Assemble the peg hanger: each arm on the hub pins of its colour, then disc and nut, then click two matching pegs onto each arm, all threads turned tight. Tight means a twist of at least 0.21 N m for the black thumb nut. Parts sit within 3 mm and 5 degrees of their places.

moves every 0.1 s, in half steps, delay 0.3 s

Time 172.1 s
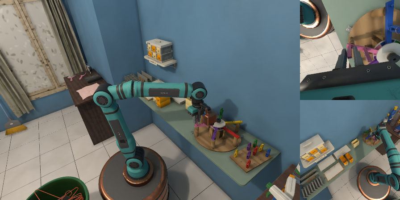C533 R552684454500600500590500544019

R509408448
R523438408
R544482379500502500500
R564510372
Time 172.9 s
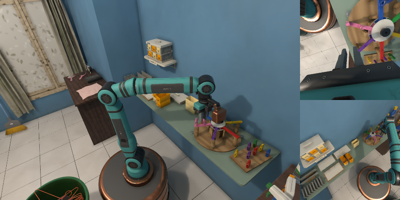C533 R559667435500600500590500544019

R624536420
R625548436
R602576456500502500500
R573600474
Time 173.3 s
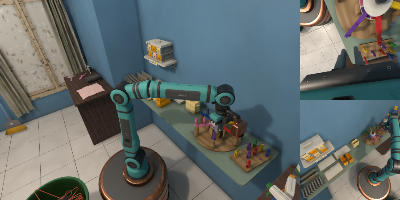C533 R577673416500600500590500543022

R537600486
R515580497
R503548500
R499528502
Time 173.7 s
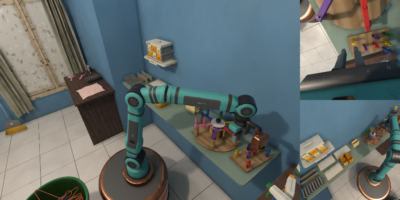C533 R596685407499600501591500541022

R499512502
hold
hold
hold
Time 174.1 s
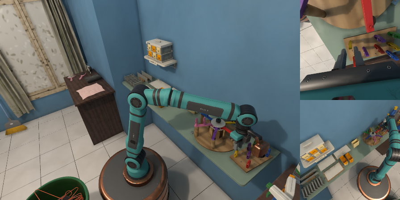C533 R598696406500600500591500541022

R499504502
R499514502
R499528502
R498538499
R497542500
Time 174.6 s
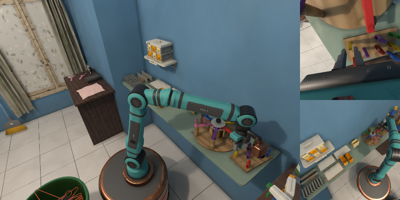C533 R598697406500600500591500541022

R497540500
R499528502
R499518502
hold
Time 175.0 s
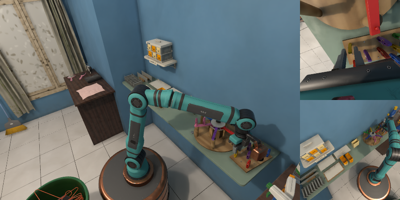C533 R598704406500600500591500541022

hold
hold
R499498502498500499478
hold
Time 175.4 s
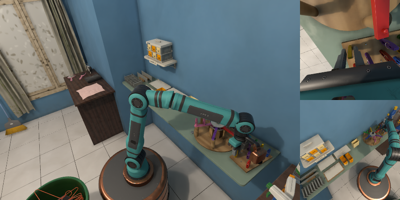C533 R598708406500600500591500541022

hold
hold
hold
hold
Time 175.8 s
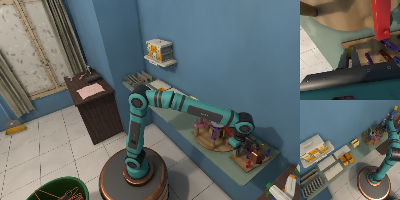C533 R598708406500600500591500541009

R498492499
R498484499
R497470500
R497454503
R497418503
R495384506
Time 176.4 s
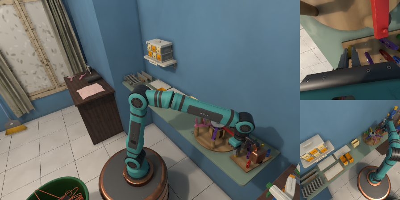C533 R598707406500600500591500541009

R482364522500498500500
R472370547
R480410592500496500500
R499456630
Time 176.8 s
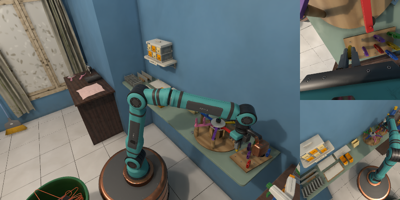C533 R598692406500600500591500541009

R524490652502496501500
R541500656
R558502649502498501500
R566504635500498500500
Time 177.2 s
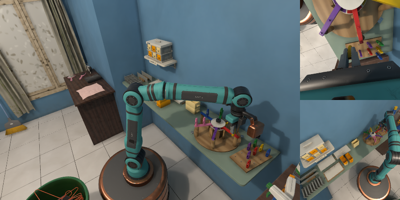C533 R596678423500600499590500543009

R558510603
R542516569
R522516536
R510516516
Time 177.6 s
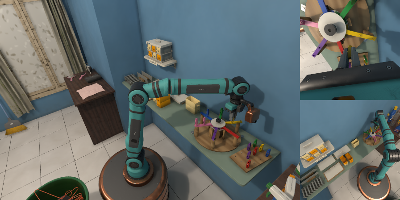C533 R606678448500600499590501544009

hold
hold
hold
hold
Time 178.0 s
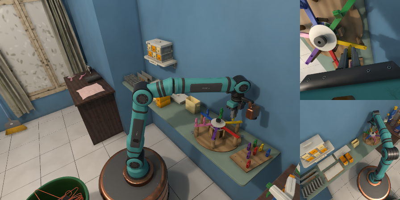C533 R610682455500600499590500544009

R497500500
R497502500
R499508502
R498510499
R498514499
R498516499
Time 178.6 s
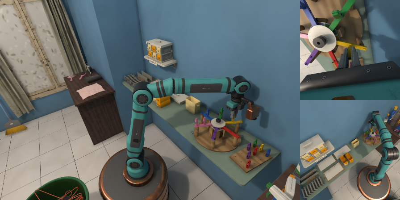C533 R610682455500600499590500544009

R498522499
R498528499
R498526499
R497520500
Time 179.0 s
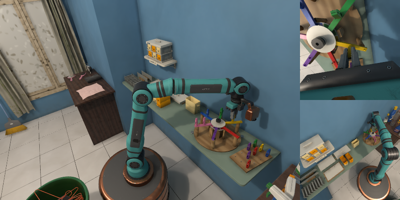C533 R610684455501600499590500544009

R497506500
R497498500
R497496500
hold
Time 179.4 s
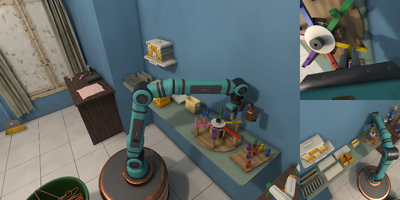C533 R610685455501600499590500544009

hold
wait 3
R496494499
hold
hold
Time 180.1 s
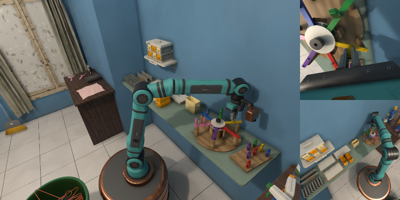C533 R610685455500600499590500545009

hold
hold
R498496499500500500510
hold
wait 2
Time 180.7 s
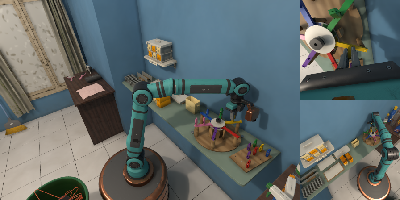C533 R610685455500600499590500544009

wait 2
R497492500
R497486500
R497474500
R498458499
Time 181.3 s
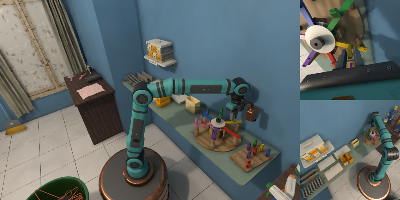C533 R610685455500600499590500544019

R499426494
R497396485
R500386452
R502400414
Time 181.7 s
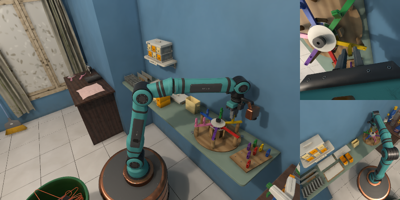C533 R610681455500600499590500544019

R506446377502502501500
R508490355
R509530348500504500500
R507554354500504500503
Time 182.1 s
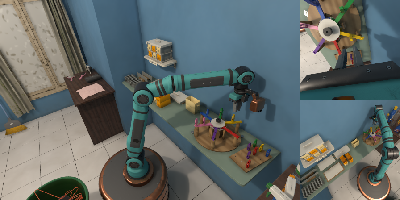C533 R610664448501600499590500544019

R505576366
R505598381
R505616404497502500500
R502622430
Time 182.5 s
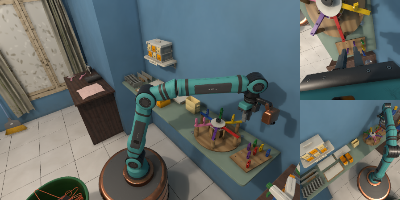C533 R612665423500600500590500543022

R500608459498502499500
R499584479
R498552493
R499530502
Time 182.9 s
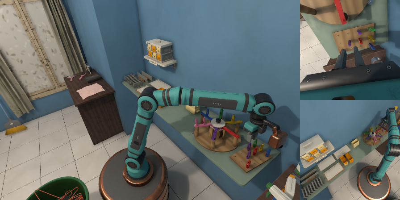C533 R613684405500600500591500542022

R499512502
hold
hold
hold
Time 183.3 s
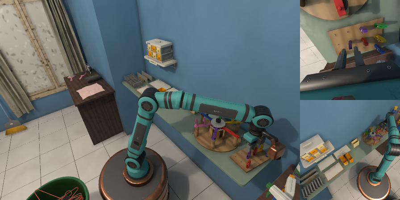C533 R613697402500600500591500541022

hold
R500498503
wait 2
R497498503
hold
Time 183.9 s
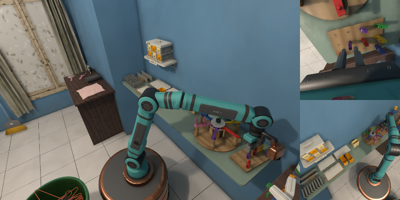C533 R614697402500600500591500541022

hold
hold
R499504502
R499512502
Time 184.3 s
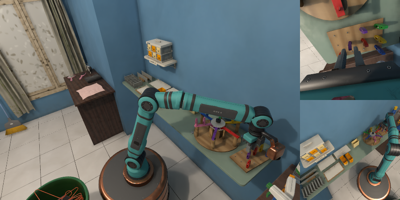C533 R614697402500600500591500541022

R499528502
R499538502
R499542502
R497538500
R497528500
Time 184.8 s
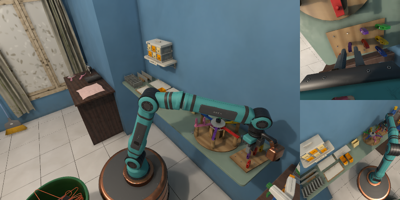C533 R614701402500600500591500541022

R498516499500500500500
R499506502
hold
R499498502500500500478
